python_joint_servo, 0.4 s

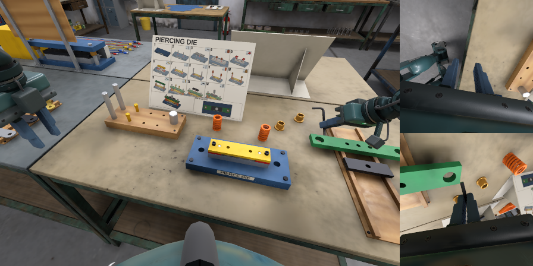R joints 90 74 -101 87 -76 43 4, 559 -409 99, 54 30 -79, -13 95 27, 5. L joints 102 71 -86 113 -80 104 -62, 391 331 212, -1 1 -100, 96 -27 -1, 30. Torso joints 368. Base. Head 0 43. Camera 112 0 481, 73 0 -68, 0 -100 0
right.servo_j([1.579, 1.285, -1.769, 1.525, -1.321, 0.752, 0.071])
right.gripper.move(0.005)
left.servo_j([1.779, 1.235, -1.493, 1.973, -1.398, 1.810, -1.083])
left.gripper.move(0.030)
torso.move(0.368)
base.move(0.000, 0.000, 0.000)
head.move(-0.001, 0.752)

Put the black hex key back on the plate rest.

right.servo_j([1.597, 1.239, -1.813, 1.390, -1.407, 0.780, 0.780])
right.gripper.move(0.000)
left.servo_j([1.777, 1.235, -1.492, 1.973, -1.399, 1.810, -1.083])
